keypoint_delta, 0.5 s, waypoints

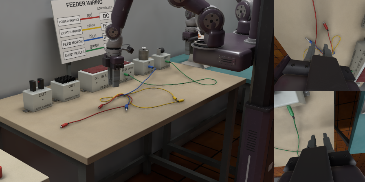R 317 509 2157, -1 100 0, 63 1 78, 28. L -87 501 1527, 0 100 0, -50 0 86, 30. Base. Camera 613, 1 33 94, 100 -2 0

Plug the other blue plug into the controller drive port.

R500500500 L533533490483500479521499520 B500500500
